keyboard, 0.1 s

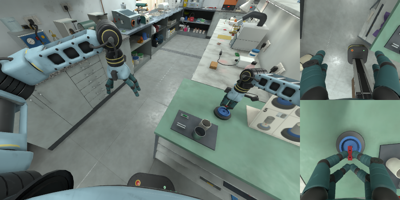R 467 492 380, 1 100 2, -57 2 -82, 6, tips 19 -11 130, 19 11 130, -19 6 130, -19 -6 130. L -121 320 336, 0 100 0, 99 0 -12, 112, tips 19 66 131, 19 -66 131, -19 -66 131, -19 66 131. Base. Camera 577, 0 76 65, 100 0 0

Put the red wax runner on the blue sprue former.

R> f2 x6
